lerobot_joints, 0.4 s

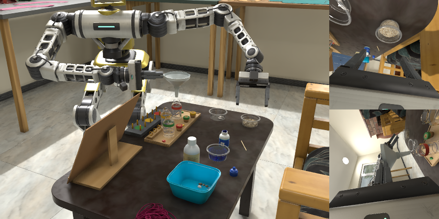R joints 65 7 -90 93 3 6 152, 349 254 192, -3 100 1, 0 1 -100, 0. L joints 53 105 -83 85 148 -29 -64, 385 609 97, 70 -10 -71, 14 99 0, 96. Torso joints 33. Base. Camera 1608 360 586, -92 -7 -39, -7 100 -1
{"right_j1.pos": 64.6, "right_j2.pos": 7.1, "right_j3.pos": -90.4, "right_j4.pos": 92.9, "right_j5.pos": 3.2, "right_j6.pos": 6.2, "right_j7.pos": 151.6, "right_grip.pos": 0, "left_j1.pos": 53.4, "left_j2.pos": 104.7, "left_j3.pos": -82.8, "left_j4.pos": 85.3, "left_j5.pos": 147.8, "left_j6.pos": -29.5, "left_j7.pos": -63.8, "left_grip.pos": 87, "t1.pos": 32.9, "forward.pos": 0.0, "left.pos": 0.0, "turn_left.pos": 0.0}

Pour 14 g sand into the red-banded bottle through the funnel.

{"right_j1.pos": 64.7, "right_j2.pos": 7.1, "right_j3.pos": -90.4, "right_j4.pos": 92.8, "right_j5.pos": 3.1, "right_j6.pos": 6.3, "right_j7.pos": 151.6, "right_grip.pos": 0, "left_j1.pos": 54.3, "left_j2.pos": 104.0, "left_j3.pos": -85.0, "left_j4.pos": 84.8, "left_j5.pos": 149.5, "left_j6.pos": -28.7, "left_j7.pos": -66.0, "left_grip.pos": 87, "t1.pos": 32.9, "forward.pos": 0.0, "left.pos": 0.0, "turn_left.pos": 0.0}
